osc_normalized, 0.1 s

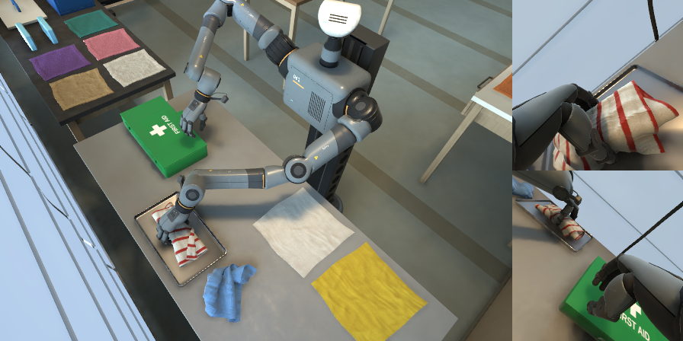R 480 -254 146, 1 1 -100, 100 8 1, 30, tips 16 24 123, 26 70 124, 6 70 125, -15 70 121. L 768 17 37, -1 -1 -100, -100 2 0, 70, tips 17 7 123, 27 -80 125, 6 -79 125, -15 -79 121. Base. Camera 893 604 1106, -40 -46 -80, -78 63 3

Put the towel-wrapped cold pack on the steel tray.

[0.000, 0.000, 0.000, 0.000, 0.000, 0.000, 0.38, 0.000, 0.000, 0.000, 0.000, 0.000, 0.000, 0.000, 0.000, 0.000, 0.000, 0.000, 0.000, 0.003, 0.001, -0.014, 0.000, 0.000, 0.000, -0.15, 0.000, 0.000, 0.000, 0.000, 0.000, 0.000, 0.000, 0.000, 0.000, 0.000, 0.000, 0.000, 0.000, 0.000, 0.000]
